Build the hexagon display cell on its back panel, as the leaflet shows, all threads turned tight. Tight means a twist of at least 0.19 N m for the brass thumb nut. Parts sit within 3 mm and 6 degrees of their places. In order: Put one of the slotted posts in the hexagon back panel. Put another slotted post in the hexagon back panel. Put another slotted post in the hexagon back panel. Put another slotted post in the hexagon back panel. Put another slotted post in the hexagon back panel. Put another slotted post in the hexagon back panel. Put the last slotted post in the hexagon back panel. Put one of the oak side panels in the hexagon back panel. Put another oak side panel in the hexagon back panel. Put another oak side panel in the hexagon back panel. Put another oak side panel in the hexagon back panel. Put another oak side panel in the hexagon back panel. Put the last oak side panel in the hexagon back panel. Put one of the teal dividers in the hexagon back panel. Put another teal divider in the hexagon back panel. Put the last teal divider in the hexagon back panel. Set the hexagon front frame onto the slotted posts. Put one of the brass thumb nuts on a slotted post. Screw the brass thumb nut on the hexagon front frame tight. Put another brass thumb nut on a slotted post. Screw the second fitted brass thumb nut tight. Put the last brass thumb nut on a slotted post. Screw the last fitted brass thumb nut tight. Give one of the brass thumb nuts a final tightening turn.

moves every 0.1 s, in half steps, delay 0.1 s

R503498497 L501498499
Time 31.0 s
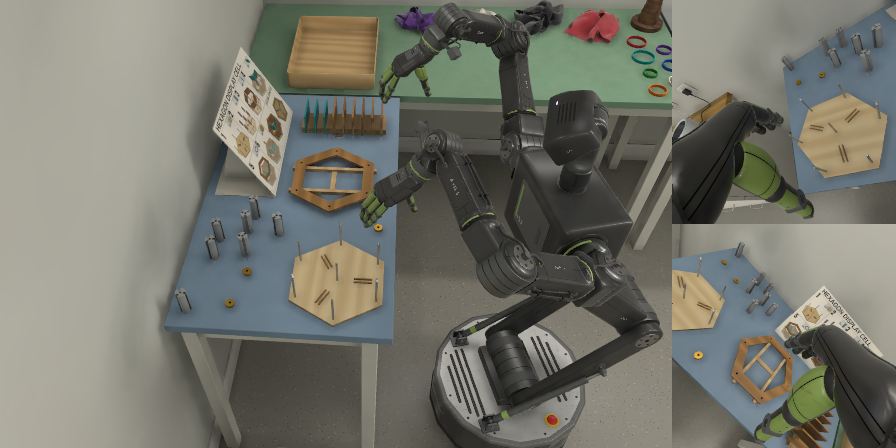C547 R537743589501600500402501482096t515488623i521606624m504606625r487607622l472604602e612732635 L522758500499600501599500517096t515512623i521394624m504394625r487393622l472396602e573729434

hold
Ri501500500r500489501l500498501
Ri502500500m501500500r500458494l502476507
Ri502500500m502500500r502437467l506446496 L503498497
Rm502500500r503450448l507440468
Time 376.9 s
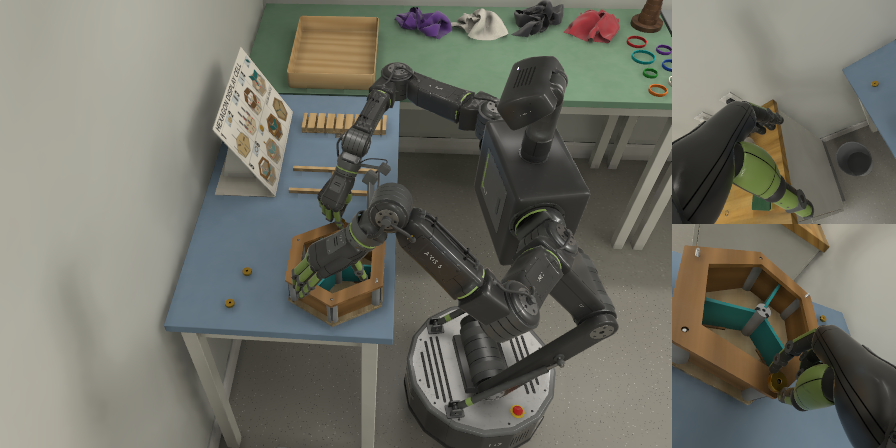C547 R492807537501600500443500418003t503534625i527558626m507545569r490542562l478541555e535758628 L490725428500600500600500510096t515512623i521394624m504394625r487393622l472396602e569725408

Rt514513497i494487494
Rt513514496i494486494
Rt513515495i494486494
hold
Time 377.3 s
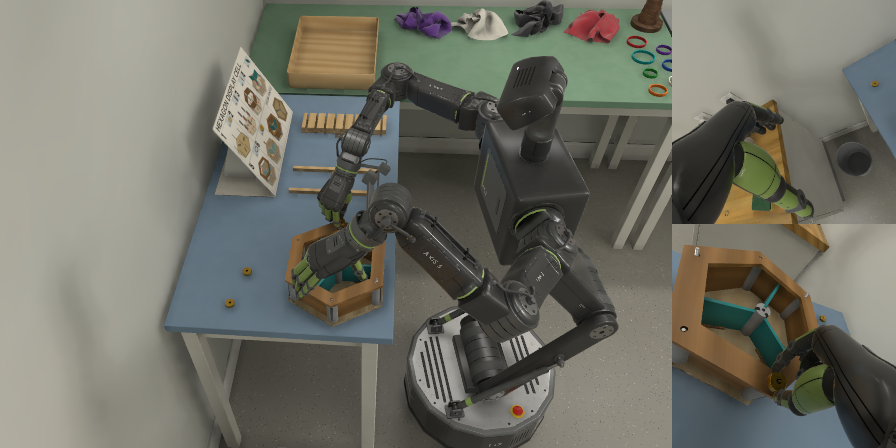C547 R492807537501600500443500418008t507530625i524561626m507545569r490542562l478541555e535758628 L490725428500600500600500510096t515512623i521394624m504394625r487393622l472396602e569725408

Rt511517495i496484494
Rt509518494
Rt502498500i498502500
Rt500496500i500505500
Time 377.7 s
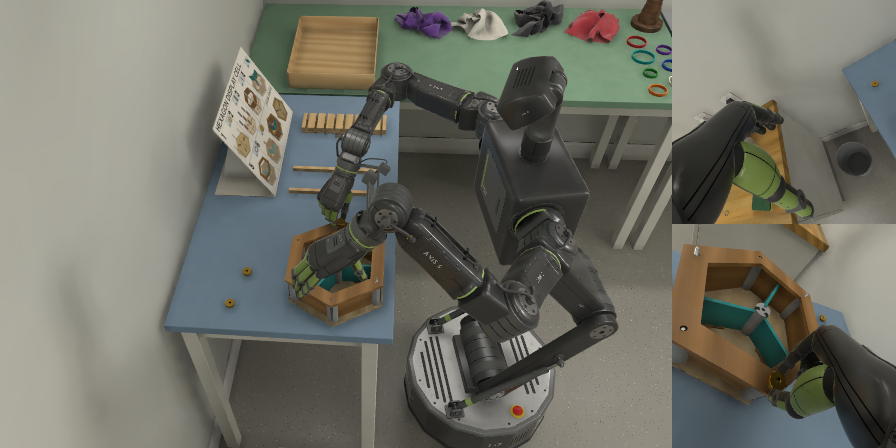C547 R492807537501600500443500418011t515528625i515563625m507545569r490542562l478541555e535758628 L490725428500600500600500510096t515512623i521394624m504394625r487393622l472396602e569725408

Rt499496500i501504500
Rt495498499i506502499
Rt489501500i511498500
Rt485506500i513494500
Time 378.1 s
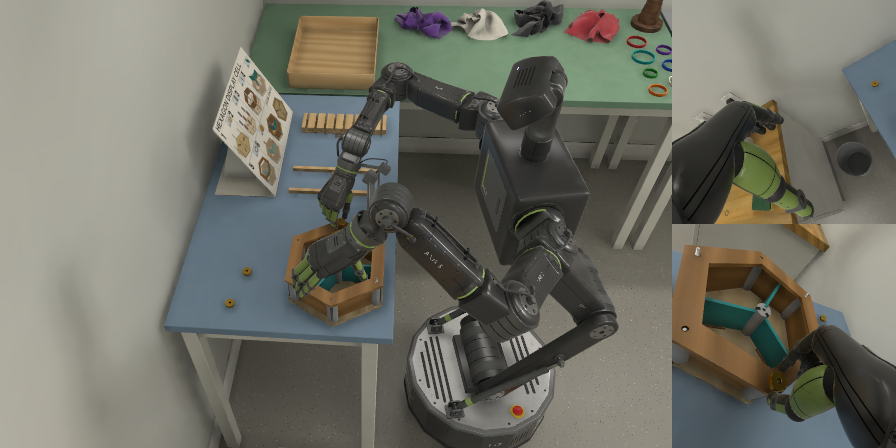C547 R492807537501600500443500418017t514524625i517567625m507545569r490542562l478541555e535758628 L490725428500600500600500510096t515512623i521394624m504394625r487393622l472396602e569725408

Rt489508500i510493500
Rt498510500i503491499
Rt507513499i495487497
Rt512515498i491484495
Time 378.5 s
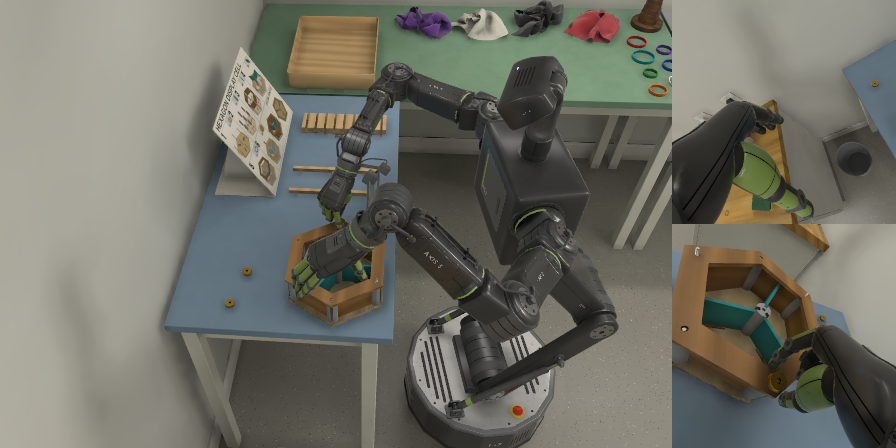C547 R492807537501600500443500418005t500531625i531559625m507545569r490542562l478541555e535758628 L490725428500600500600500510096t515512623i521394624m504394625r487393622l472396602e569725408

Rt514510499i493487496
Ri494488495
Rt514510498i494488495
Rt514511497i493487494
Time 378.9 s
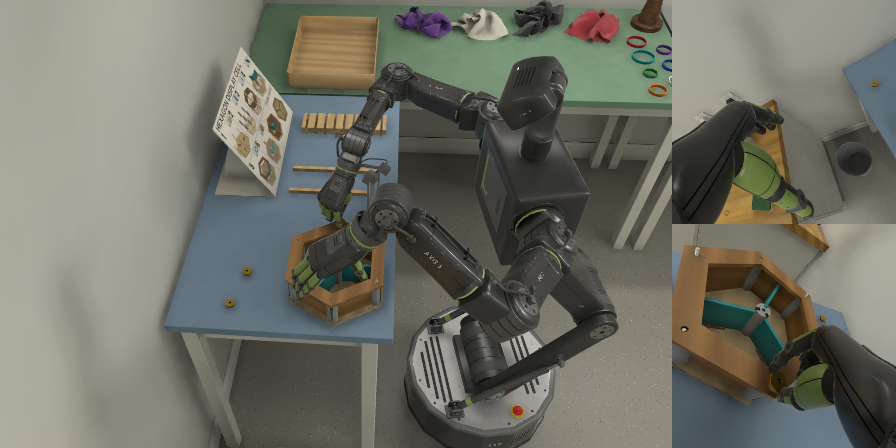C547 R492807537501600500443500418003t504533625i528558626m507545569r490542562l478541555e535758628 L490725428500600500600500510096t515512623i521394624m504394625r487393622l472396602e569725408

Rt513513496i493487494
Rt513514495i494486493
Rt512516494i494485493
Rt511517494
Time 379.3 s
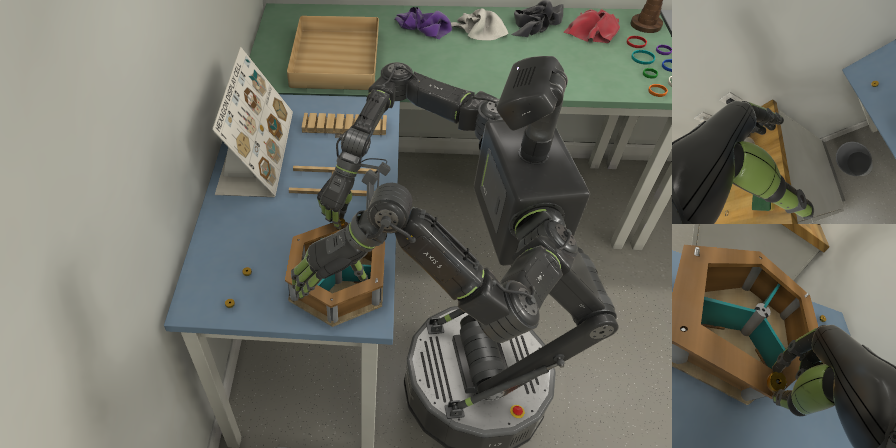C547 R492807537501600500443500418009t509529625i522561626m507545569r490542562l478541555e535758628 L490725428500600500600500510096t515512623i521394624m504394625r487393622l472396602e569725408

Rt510518494i498484494
Rt502500500i499501500
Rt500497500i500504500
Rt499496500i500504500
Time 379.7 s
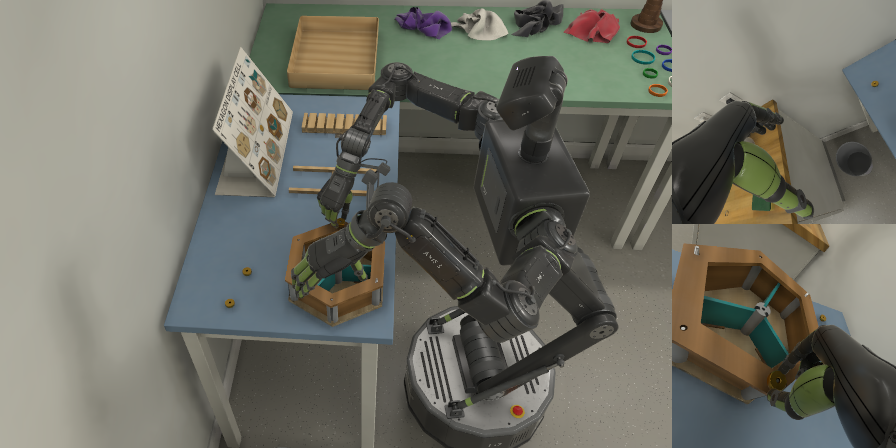C547 R492808537501600500443500418011t516527625i515563625m507545569r490542562l478541555e535758628 L490725428500600500600500510096t515512623i521394624m504394625r487393622l472396602e569725408

Rt496497500i503503500
Rt491500500i509500500
Rt486504500i513496500
Rt487507500i513493500
